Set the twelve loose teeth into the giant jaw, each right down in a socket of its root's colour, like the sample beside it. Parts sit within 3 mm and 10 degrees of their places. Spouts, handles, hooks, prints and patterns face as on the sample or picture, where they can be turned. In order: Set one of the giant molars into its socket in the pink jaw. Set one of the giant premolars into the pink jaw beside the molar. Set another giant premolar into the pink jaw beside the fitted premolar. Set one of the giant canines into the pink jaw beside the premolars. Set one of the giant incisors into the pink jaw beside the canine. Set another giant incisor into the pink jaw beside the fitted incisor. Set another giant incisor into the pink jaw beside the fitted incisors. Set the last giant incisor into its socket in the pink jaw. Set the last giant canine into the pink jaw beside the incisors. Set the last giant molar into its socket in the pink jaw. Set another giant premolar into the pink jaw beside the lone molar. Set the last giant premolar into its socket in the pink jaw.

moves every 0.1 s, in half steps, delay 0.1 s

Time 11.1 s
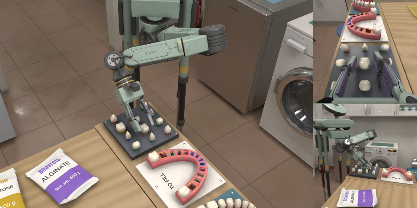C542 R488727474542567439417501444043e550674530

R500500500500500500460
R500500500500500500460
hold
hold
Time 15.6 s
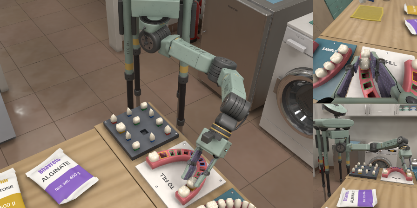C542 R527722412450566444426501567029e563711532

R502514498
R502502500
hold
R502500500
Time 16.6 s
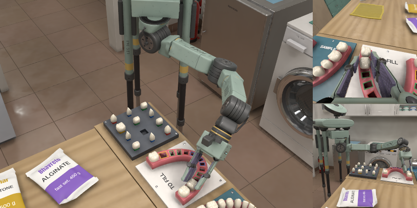C542 R527724412450567445426500567035e563712532

hold
hold
R500492498
R500478498
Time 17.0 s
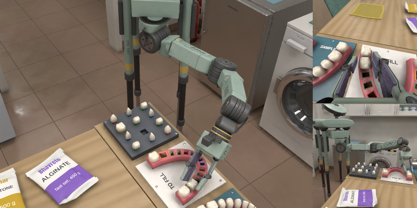C542 R527724412450567445426500567040e563712532

R490460508500496500500
R473448526500488500500
R459454537500476498500
R454474541500468500500
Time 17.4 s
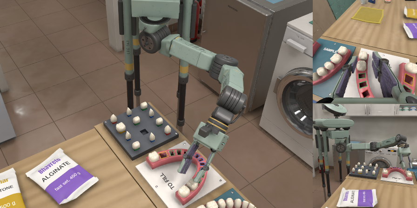C542 R524716415454567442422500563040e564708533

R454494539500464500500
R457500537500462502500e521478530
R457500537500462502500
R459500537500462502500
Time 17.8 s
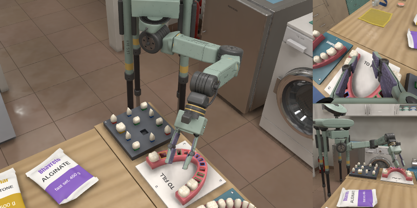C542 R514714423470567432409501540040e570703541

R459502537500462500500
R457500537500462500500
R459500537500462502500
R459500537502460502500
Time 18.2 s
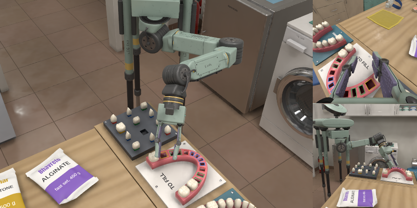C542 R506714431490566426401501514040e570695543

R459500537502460500500
R457500537500462500500
R459500537500462500500
R461500538500462502500
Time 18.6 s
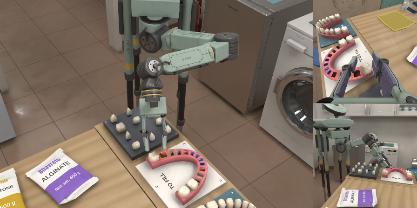C542 R497714439510566426401501487040e564686538

R459500537500460500500
R459502537500460500500
R456506541500462500500
R453518544500462500500
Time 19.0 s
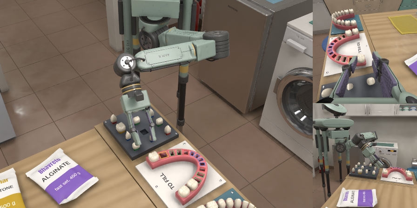C542 R489714447530566431408500460040e553679530

R458534539500468500500
R469554527500480500500
R486554512
R495542505502498500500
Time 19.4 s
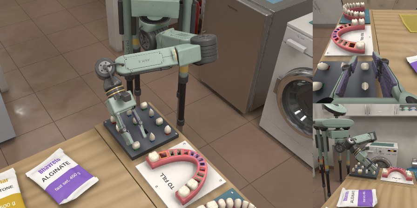C542 R482722454543565438417500444040e542679522

R500522502
R500508500
hold
hold
R500500500500500500460
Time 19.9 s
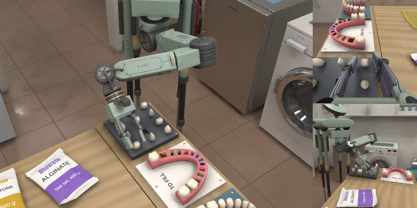C542 R481727454543566438418500443040e541681520

hold
hold
hold
hold
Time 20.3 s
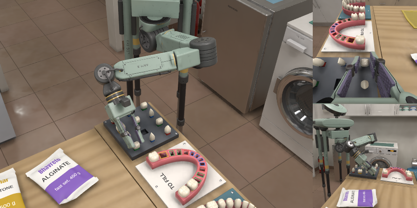C542 R481727454543566438418500443024e541681520

hold
hold
hold
R500492500
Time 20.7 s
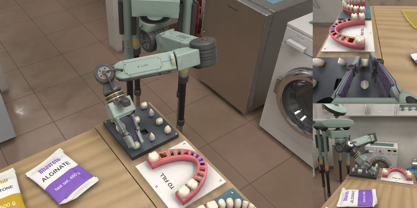C542 R481727454543566438418500443023e541681520

R500480500
R505458497500504500500
R512432492500508500500
R523426484500518500500
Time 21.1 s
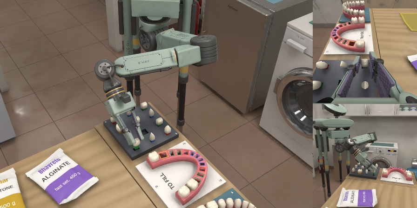C542 R482721454542566437417500445023e541679521

R537440472500528500500
R549462464500536500500
R556478461500538500500
R556488461498538500500
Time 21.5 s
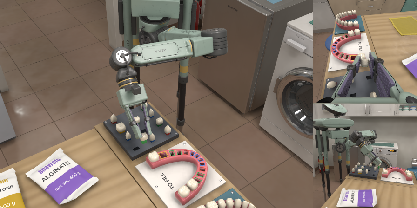C542 R490710448528566431407500463023e551676529

R556494459498538500500
R556500459498540500500
R556500461500540500500
R558502462500540500500
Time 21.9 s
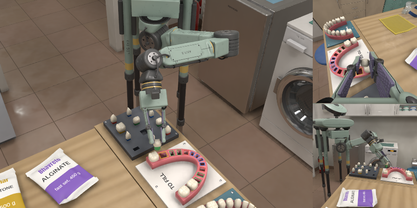C542 R501708440508566425401501489023e564684539

R556500461500538502500
R556500461500538500500
R553500463500538500500
R553500463498538500500
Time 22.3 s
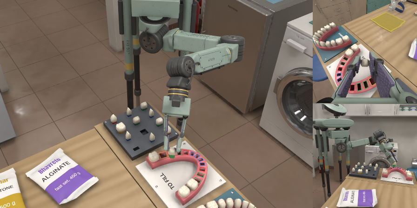C542 R513708431487566426401500517023e572693546

R555502463498538500500
R558504462500538498500
R560506458500538498500
R553518463498532500500
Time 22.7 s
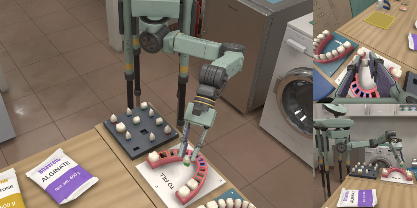C542 R525709424468566433410500543023e573702545

R539538473498522500500
R523546484498512498500
R509536494
R502520498
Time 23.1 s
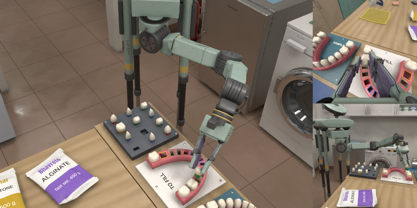C542 R532716418458566437417500556023e570708540

R500508500500500500500
R500502500
hold
hold
R500504502
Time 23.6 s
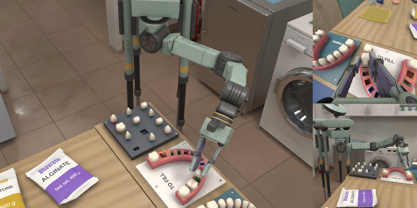C542 R532718418458566437417500556023e570710540

R500512502
R500520502
R500522500
R500524500
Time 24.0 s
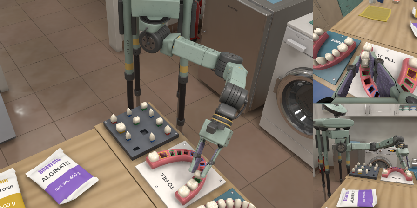C542 R532720419458566437417500556023e571711541

R500528500502500500500
R500528500
R502524500
R502512500
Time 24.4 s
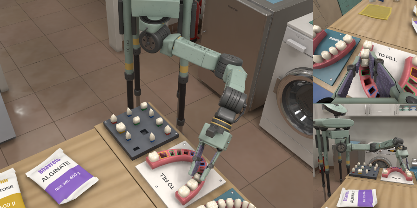C542 R532724419458565437417500556023e571713542

R502502500
R500500500
hold
hold
